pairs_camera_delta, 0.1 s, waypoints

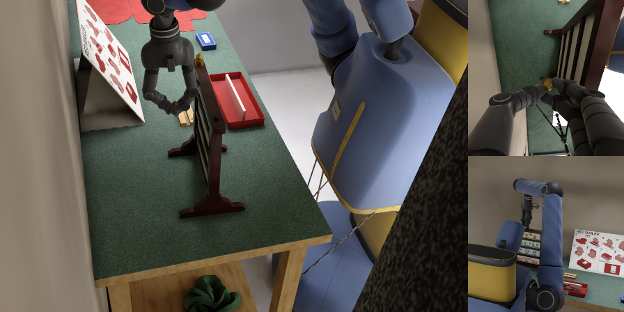R -136 -116 1167, 2 73 68, 97 -18 16, 0, tips 0 -12 175, 15 18 178, -15 1 174. Base. Camera 1010, 6 -74 -67

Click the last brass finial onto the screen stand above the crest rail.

position x=+37 y=-9 z=-38 rotation rx=+0.0 ry=-1.4 rz=-1.9 thumb thumb_x=+0 thumb_y=+12 thumb_z=-6 index index_x=+0 index_y=-17 index_z=-6 middle middle_x=+0 middle_y=-3 middle_z=-1 | base forward=+0 left=+0 turn_left=+0.1
